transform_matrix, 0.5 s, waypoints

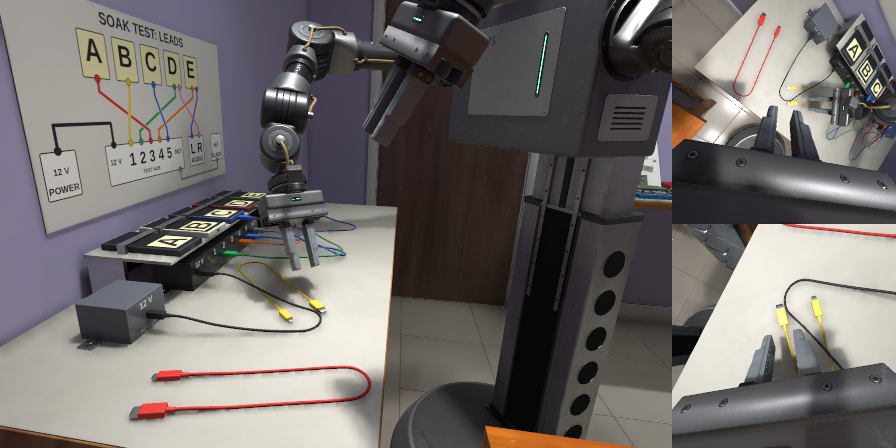R 538 30 70, -10 49 -87, 98 20 0, 25. L 503 234 304, 39 -29 -88, 0 -95 31, 17. Base. Camera 685 626 321, -31 -91 -29, -95 32 2
right matrix: -0.176 0.979 -0.099 0.538 0.850 0.202 0.487 0.030 0.497 0.001 -0.868 0.070; gripper: 0.025
left matrix: 0.921 -0.002 0.389 0.503 0.119 -0.951 -0.287 0.234 0.371 0.310 -0.875 0.304; gripper: 0.017
base: 0.000 0.000 0.000

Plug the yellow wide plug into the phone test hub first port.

right matrix: -0.207 0.972 -0.109 0.536 0.860 0.234 0.454 0.036 0.467 0.000 -0.884 0.059
left matrix: 0.921 -0.003 0.389 0.503 0.119 -0.951 -0.287 0.234 0.371 0.310 -0.875 0.304
